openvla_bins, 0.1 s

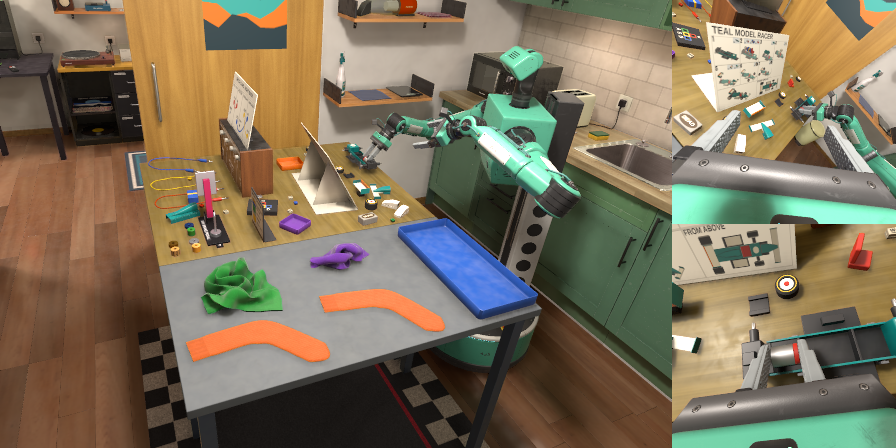R 152 -320 2278, -64 76 16, -39 -49 77, 36. L 324 -328 1761, -65 -1 76, 52 -73 44, 110. Base. Camera 954, 6 -86 -51

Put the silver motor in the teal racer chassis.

128 128 128 128 128 128 118 128 128 128 128 128 128 255 128 128 128
